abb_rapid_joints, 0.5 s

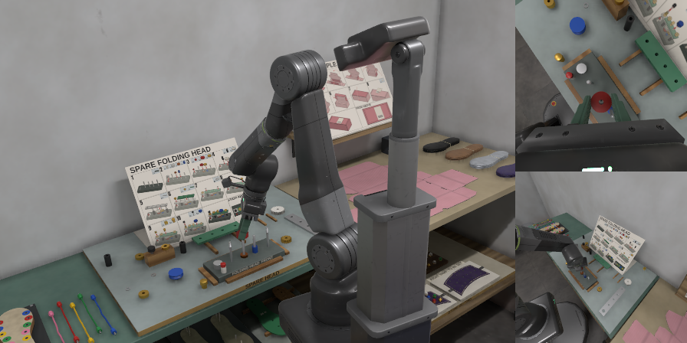R joints -20 22 111 26 37 -70, 413 129 926, 11 32 -94, 94 -33 0, 37. Torso joints 440. Base. Camera -876 551 1699, 86 -33 -39, -38 -92 -7
MoveAbsJ [-20.0,22.0,110.6,26.1,37.3,-70.3], vmax, fine, tool0;
g_MoveTo 36.5;
Set_torso [440.2];
Set_base [0.0,0.0,0.0];

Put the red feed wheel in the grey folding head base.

MoveAbsJ [-19.6,27.6,111.7,30.7,31.5,-76.3], vmax, fine, tool0;
g_MoveTo 30.6;
Set_base [0.2,-0.1,0.0];
